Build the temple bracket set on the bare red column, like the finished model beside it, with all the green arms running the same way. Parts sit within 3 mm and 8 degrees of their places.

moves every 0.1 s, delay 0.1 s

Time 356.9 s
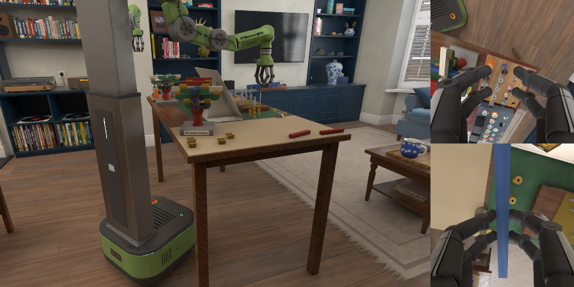C519 R566533620501600499439501580013t518486646i518516646m482515646r482486646e500480581 L358488749501600500438500579031t518523646i518477646m482477647r482523647e366449675

R467468525500489501500
R469472521500490501500
R474478517500492501500
R481484512500494501500
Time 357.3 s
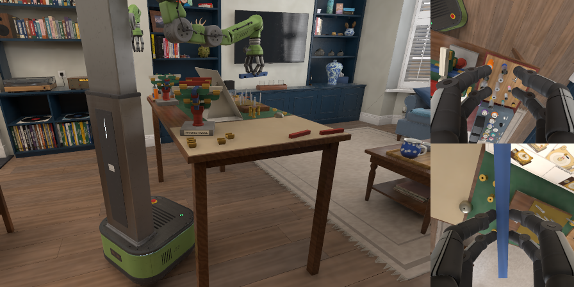C519 R553521631501600499428501570013t518487646i518516646m482515646r482486646e494476585 L358488749501600500438500579031t518523646i518477646m482477647r482523647e366449675

R487489507500496501500
R494494503e498492502 Le501501501
hold
hold
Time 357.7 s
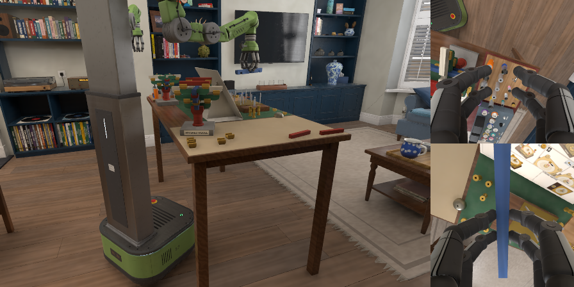C519 R550518634500600499426501567013t518487646i518516646m482515646r482486646e492473586 L358488749501600500438500579031t518523646i518477646m482477647r482523647e366449675

R500500498
B500501501
B502508505
B505521513
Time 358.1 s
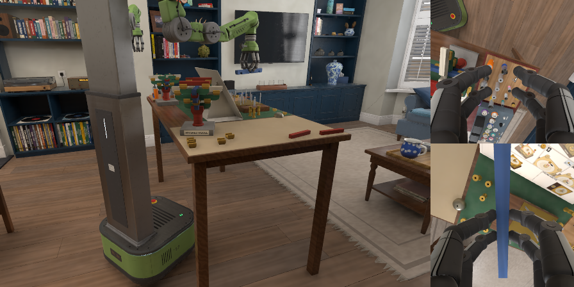C519 R549518635500600500425500567013t518486646i518516646m482515646r482486646e491473587 L357488749500600500438500578031t518523646i518477646m482477647r482523647e364449676

B507534521
B509542526
B509544528
B509539525
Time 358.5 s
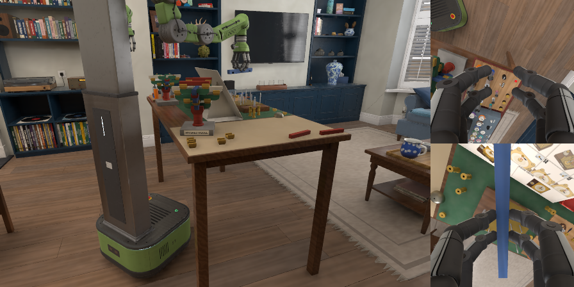C519 R535518655500600500422500562013t518486646i518516646m482515646r482486646e482473601 L336488757500600500433500574031t518523646i518477646m482477647r482523647e351449683

B506529519
B503514509
hold
hold
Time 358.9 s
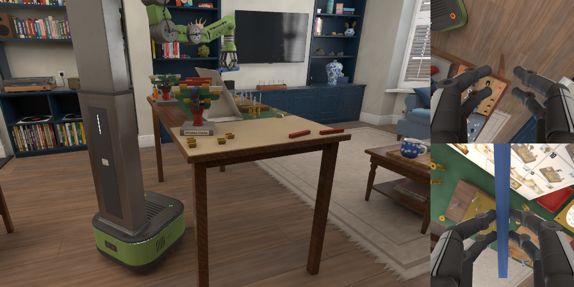C519 R522517670501600499419501558013t518487646i518516646m482515646r482486646e472473614 L318489763501600500430501571031t518523646i518477646m482477647r482523647e336449689

hold
hold
hold
hold
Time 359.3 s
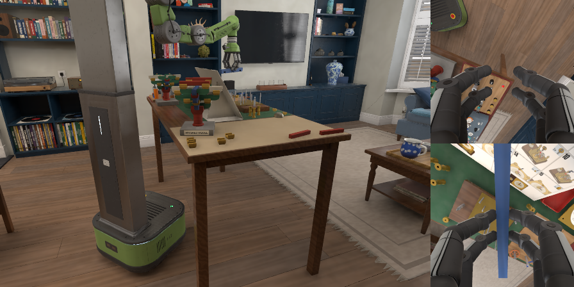C519 R525518668500600500419500558013t518486646i518516646m482515646r482486646e472473614 L321488761500600500430500571031t518523646i518477646m482477647r482523647e336449689

hold
hold
hold
R494495501500497500500
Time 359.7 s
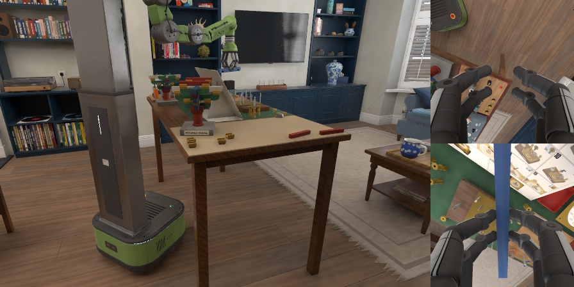C519 R523518669500600499419501558013t518486646i518516646m482515646r482486646e472473615 L319488762501600500430500571031t518523646i518477646m482477647r482523647e336449689

R481489510500493500500
R468483518500489500500 L498501500
R460479522500487500500
R455477524500485500500
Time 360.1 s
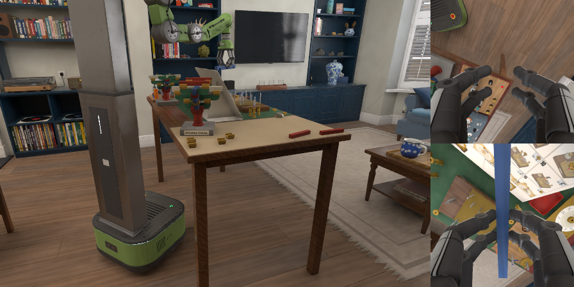C519 R512511676501600499411501546013t518486646i518516646m482515646r482486646e466470617 L320488761501600500430500571031t518523646i518477646m482477647r482523647e336449689

R453478524500484501500
R452480523500485501500
R452484521500486501500
R450489520500487501500t500508497i500486495
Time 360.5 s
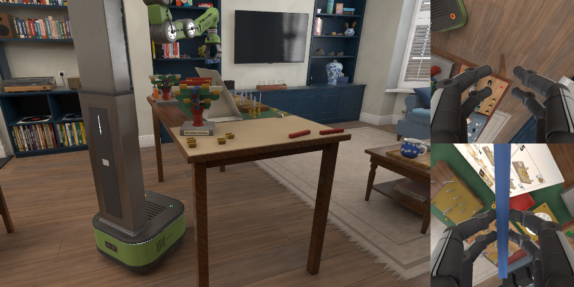C519 R491503688500600499403501525013t518486646i518516646m482515646r482486646e458464622 L320488762501600500430500571031t518523646i518477646m482477647r482523647e336449689

R449493520500487501500
R447497519500488501500
R446503517500489501500
R446507516501489501500e479499509 Le500501502
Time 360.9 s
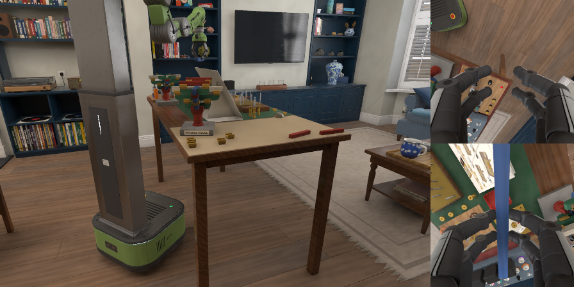C519 R469502698500600498400500507013t518486646i518515646m482515646r482486646e450463627 L320488762501600500430500571031t518523646i518477646m482477647r482523647e336449689

R447510516501490501500e479500509
R448514515501490501500
R450518514500489500500
R450518515501489500500
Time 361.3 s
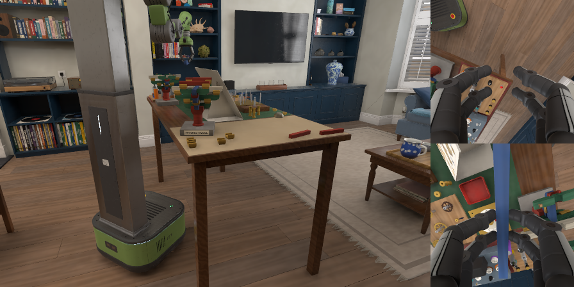C519 R446508706500600498400500490013t518486646i518515646m482515646r482486646e440465632 L320488761501600500430500571031t518523646i518477646m482477647r482523647e336449689

R449519515501489501500
R450519514501489501500
R452519513501490501500
R458517512501491500500
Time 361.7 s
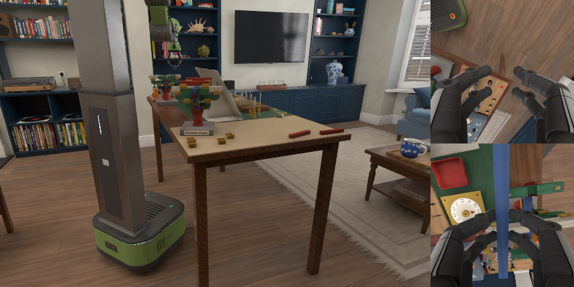C519 R427516713500600498403500476013t518486646i518515646m482515646r482486646e433467637 L320488762501600500430500571031t518523646i518477646m482477647r482523647e336449689

R465514510501492500500
R475510506501495501500
R484506504501497501500
R493502501501498501500
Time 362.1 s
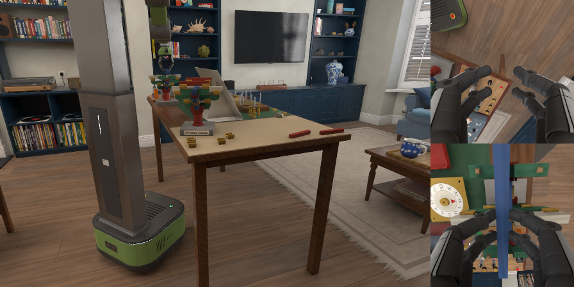C519 R412522718501600498406500466013t518486646i518515646m482515646r482486646e425468643 L320488762501600500430500571031t518523646i518477646m482477647r482523647e336449689

hold
hold
R501499499
hold
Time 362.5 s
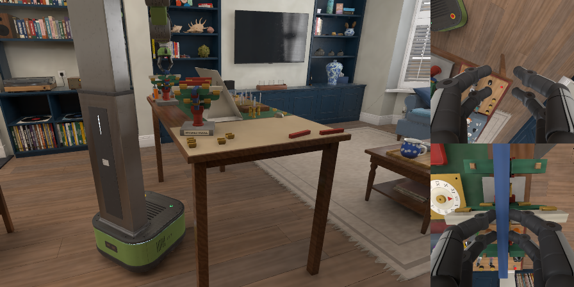C519 R412522718500600499406500465013t518486646i518515646m482515646r482486646e425468643 L320488762501600500430500571031t518523646i518477646m482477647r482523647e336449689

R500500498
R499502498
R498503499
R497503499
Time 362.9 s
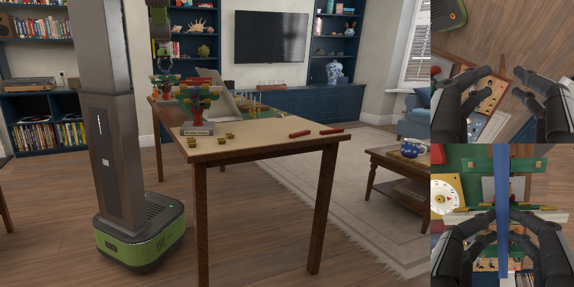C519 R411524719500600499406500465013t518486646i518515646m482515646r482486646e425468643 L320488762501600500430500571031t518523646i518477646m482477647r482523647e336449689

R497504498
R499504498
R500504498
R500505498
